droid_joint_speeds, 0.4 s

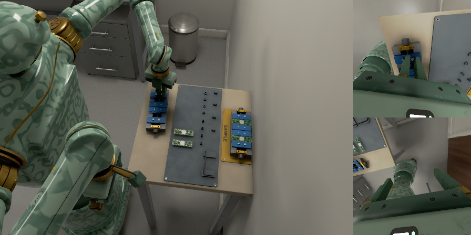R joints 136 54 -96 125 -99 120 -148, 348 -212 1155, 0 0 -100, 0 -100 0, 110. L joints 115 63 -126 128 106 -81 160, 379 285 902, 0 0 -100, 96 -28 0, 12. Torso joints 308. Base. Camera 525 -419 1804, -6 55 -83, 99 13 1

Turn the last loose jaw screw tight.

[-0.01, 0.00, 0.00, 0.00, 0.00, -0.01, 0.00, 0.00, -0.01, -0.01, -0.01, -0.01, -0.01, 0.02, -0.04, 1.00, 0.003, 0.000, 0.000, 0.000]
